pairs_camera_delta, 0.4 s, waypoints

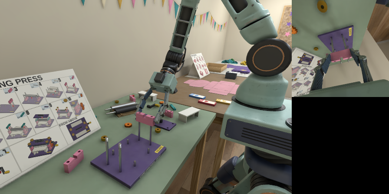R 8 69 642, -42 85 -33, 83 20 -52, 75. Base. Camera 1203, 3 -94 -33

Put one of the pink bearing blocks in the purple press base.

position x=-1 y=+43 z=+15 rotation rx=+0.1 ry=-0.5 rz=-0.2 grip=-9 | base forward=+0 left=+0 turn_left=+0.0
